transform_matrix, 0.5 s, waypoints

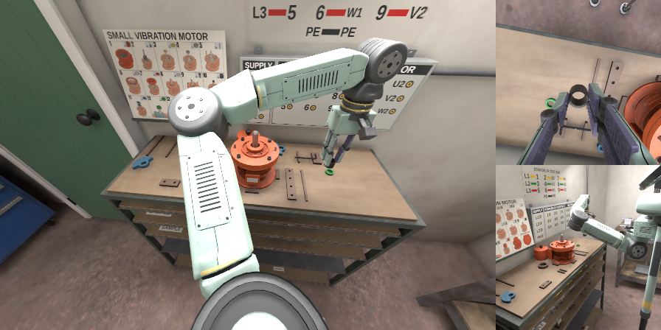R 647 -179 177, 0 -1 -100, -21 98 -1, 27. Base. Head 9 43. Camera 238 13 495, 72 11 -68, 15 -99 0
matrix: -0.977 -0.212 0.001 0.647 -0.212 0.977 -0.006 -0.179 0.000 -0.006 -1.000 0.177; gripper: 0.027
base: 0.000 0.000 0.000
head: 0.153 0.754

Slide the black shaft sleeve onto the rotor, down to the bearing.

matrix: -0.977 -0.213 0.000 0.682 -0.213 0.977 -0.005 -0.016 0.001 -0.005 -1.000 0.252; gripper: 0.017
